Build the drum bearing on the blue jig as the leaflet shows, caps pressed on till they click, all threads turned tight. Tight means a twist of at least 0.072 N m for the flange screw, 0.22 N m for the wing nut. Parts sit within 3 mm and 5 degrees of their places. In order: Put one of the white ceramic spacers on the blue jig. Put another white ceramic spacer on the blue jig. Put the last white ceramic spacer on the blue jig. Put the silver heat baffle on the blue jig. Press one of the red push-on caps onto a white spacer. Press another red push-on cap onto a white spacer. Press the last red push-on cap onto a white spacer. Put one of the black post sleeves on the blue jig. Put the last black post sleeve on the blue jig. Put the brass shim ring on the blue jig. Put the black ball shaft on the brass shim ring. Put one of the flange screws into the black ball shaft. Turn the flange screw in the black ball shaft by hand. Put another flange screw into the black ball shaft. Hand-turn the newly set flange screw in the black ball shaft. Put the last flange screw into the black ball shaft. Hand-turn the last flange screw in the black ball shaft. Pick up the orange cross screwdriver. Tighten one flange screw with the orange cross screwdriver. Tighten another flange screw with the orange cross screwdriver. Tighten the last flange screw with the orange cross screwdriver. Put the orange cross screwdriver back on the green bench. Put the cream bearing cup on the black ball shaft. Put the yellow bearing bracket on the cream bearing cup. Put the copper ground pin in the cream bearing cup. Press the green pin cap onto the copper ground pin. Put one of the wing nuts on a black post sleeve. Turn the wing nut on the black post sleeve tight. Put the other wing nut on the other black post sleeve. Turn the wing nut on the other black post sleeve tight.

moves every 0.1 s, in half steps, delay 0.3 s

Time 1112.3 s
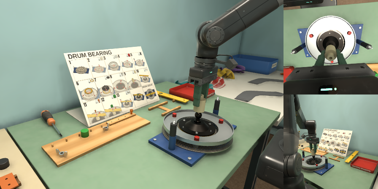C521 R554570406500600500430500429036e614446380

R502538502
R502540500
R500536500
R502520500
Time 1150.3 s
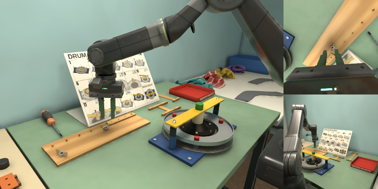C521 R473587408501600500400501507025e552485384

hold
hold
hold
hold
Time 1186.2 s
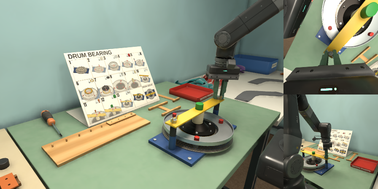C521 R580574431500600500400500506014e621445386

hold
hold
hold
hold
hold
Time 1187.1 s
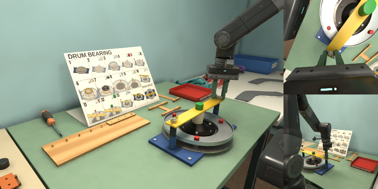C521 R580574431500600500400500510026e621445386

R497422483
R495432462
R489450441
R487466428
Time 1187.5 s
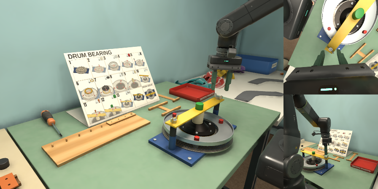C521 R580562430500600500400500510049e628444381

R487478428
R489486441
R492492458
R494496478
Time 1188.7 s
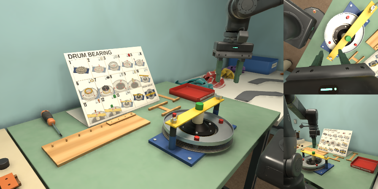C521 R576551410500600500400500510050e647444374

hold
hold
hold
hold
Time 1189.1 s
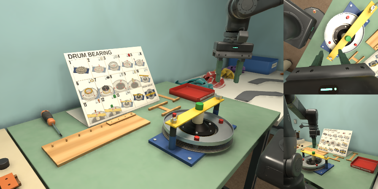C521 R576551410500600500400500510050e647444374

done
